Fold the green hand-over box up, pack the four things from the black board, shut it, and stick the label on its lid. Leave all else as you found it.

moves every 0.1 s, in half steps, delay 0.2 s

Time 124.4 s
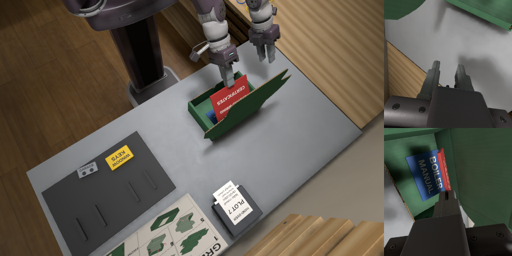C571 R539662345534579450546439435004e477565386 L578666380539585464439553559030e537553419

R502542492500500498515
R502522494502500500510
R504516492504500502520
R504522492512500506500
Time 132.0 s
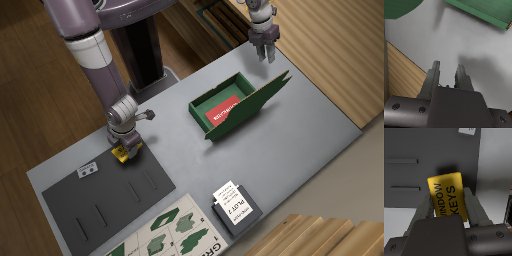C571 R454674297484596479420500561054e447561345 L578666379539585464439553559030e537553418

R608486567502450498500
R610486567502450498500
R610486567500450500500
R610486567500450500500e554488540 Le498502500
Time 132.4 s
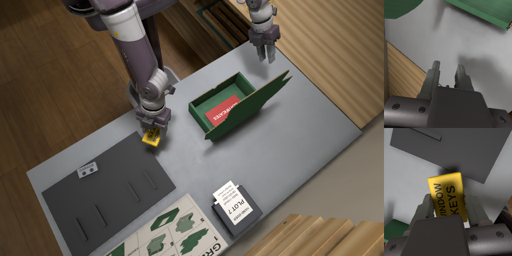C571 R478671311492596475404500528054e459557355 L578666379539585464439553559030e537553418

R610488569502448498500
R608492569502450498500
R608496569502450498500
R610496569502450498500
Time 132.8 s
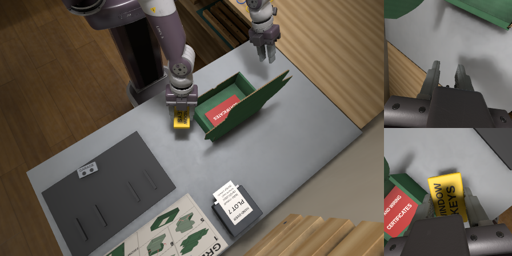C571 R501669325502596474400499491054e470556364 L578666379539585464439553559030e537553419

R612498569502450498500
R612502569500452498500
R610504567500454498500
R612502563500466498500
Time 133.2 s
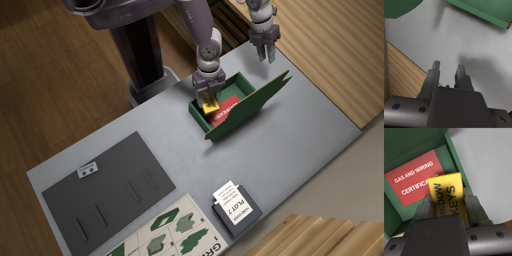C571 R522668338510597476408499461054e477558371 L578666379539585464439553559030e537553419

R612502559502482498500
R588502545
R542500522
hold
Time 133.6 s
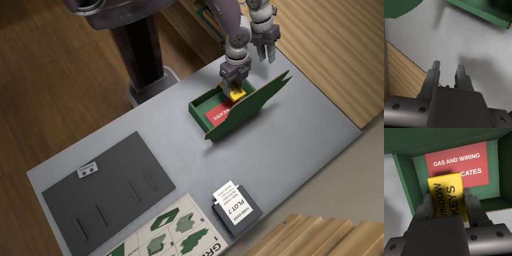C571 R546669351514597479418499443054e487566379 L578666380539585464439553559030e537553419

hold
hold
R510526480
R520558462
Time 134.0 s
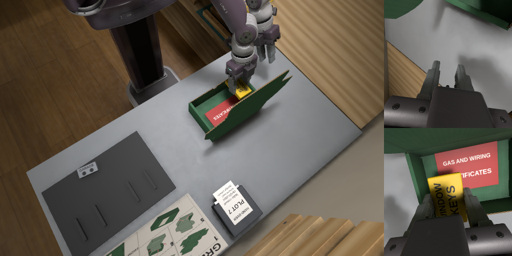C571 R549669352515597479418500443054e489569380 L578666379539585464439553559030e537553419

R514582468
R502590486
R498572498498500498500
R498544502498500498517
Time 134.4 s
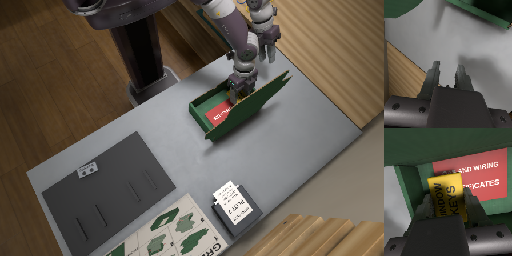C571 R552686346514597479418500443054e493586376 L578667379539585464439553559030e537553419

R498520504
hold
R496500500
hold
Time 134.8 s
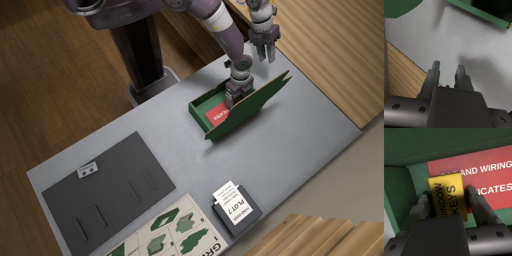C571 R552692347515597479418500443071e494591376 L578666380539585464439553559030e537553419

hold
hold
R496450504
R492404506500500500504
R476396498
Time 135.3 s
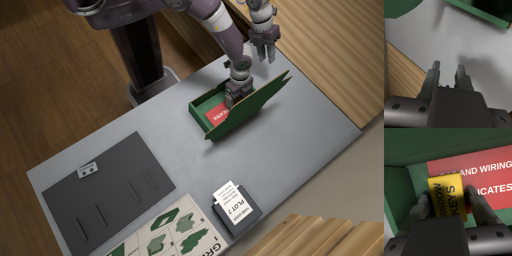C571 R551692346514597479418500443071e493588376 L578666379539585464439553559030e537553419

R454420486500502500509
R424452464
R398478445502502502508
R386492437502502502500
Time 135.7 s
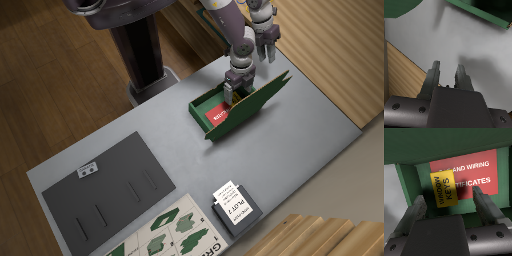C571 R545672345516596478418501443085e487569375 L578666380539585464439553559030e537553419

R382494437500504502500
R382496439
R382494439500504502500
R382496437
